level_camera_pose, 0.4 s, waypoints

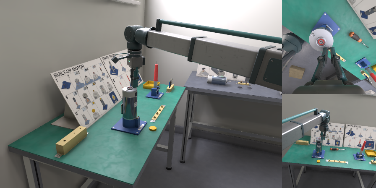R -25 289 909, 0 100 0, -41 0 91, 8. Base. Camera 500, 1 35 94, 100 -2 0
R494572477500600500459500591008 B500500500

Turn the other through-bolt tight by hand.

R494572477500600500469500595008
